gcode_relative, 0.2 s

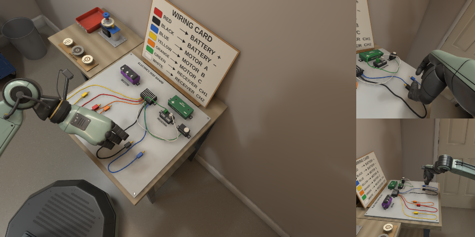R 465 -199 89, 23 -27 -94, -7 -96 26, 12, tips 22 34 129, 23 78 130, 8 52 89, -14 48 80. Base. Camera 315 -431 717, 42 12 -90, 45 -89 9

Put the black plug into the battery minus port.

G91 G1 X-18.4 Y-10.0 Z-21.7 A6.8 B-7.5 C-7.6 S12.0
